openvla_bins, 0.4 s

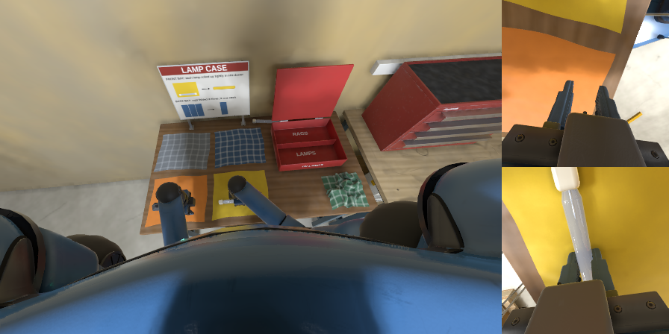R -56 172 859, -1 45 89, -9 -89 45, 20. L -276 189 764, 0 45 89, 10 89 -45, 34. Base. Head -6 63. Camera 859, 0 -46 -89

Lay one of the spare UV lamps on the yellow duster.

129 128 129 128 128 128 93 128 128 128 128 128 128 92 128 128 128 128 128
